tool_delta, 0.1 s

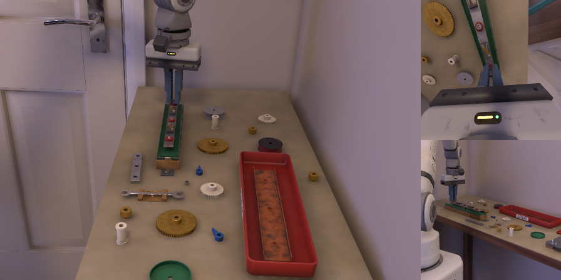R -63 385 930, 0 100 0, -99 0 13, 7. Base. Camera 444, 2 47 89, 100 -5 0

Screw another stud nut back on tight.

R500500500500500554493 B500500500
